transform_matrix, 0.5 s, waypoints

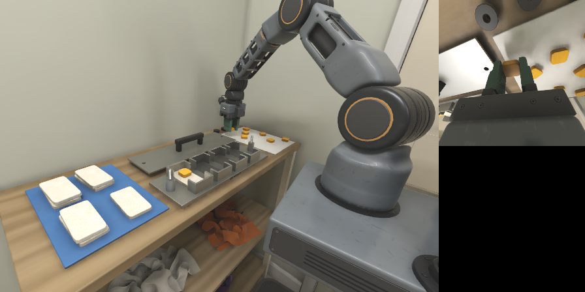R 519 -245 906, 1 0 -100, -29 -96 0, 27. Base. Camera 109 482 1164, 49 -78 -38, -83 -56 7
matrix: 0.958 -0.286 0.008 0.519 -0.286 -0.958 -0.003 -0.245 0.009 0.001 -1.000 0.906; gripper: 0.027
base: 0.000 0.000 0.000

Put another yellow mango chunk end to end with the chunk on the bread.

matrix: 0.978 -0.210 0.004 0.463 -0.210 -0.978 0.002 -0.069 0.004 -0.002 -1.000 0.932; gripper: 0.025
